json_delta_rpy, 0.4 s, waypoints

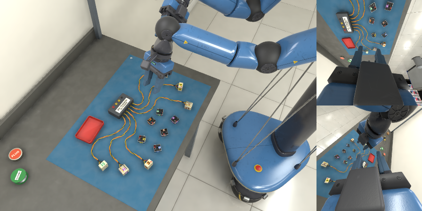R 662 -30 349, 45 79 -41, 71 -3 71, 43. L 718 98 243, 24 20 -95, -64 77 0, 39. Camera 760 696 1011, -6 -55 -83, -100 10 1

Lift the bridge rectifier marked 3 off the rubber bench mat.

{"right": {"position": {"x": 0.7, "y": 0.2, "z": -96.5}}, "left": {"position": {"x": 0.4, "y": 0.3, "z": -97.3}}}
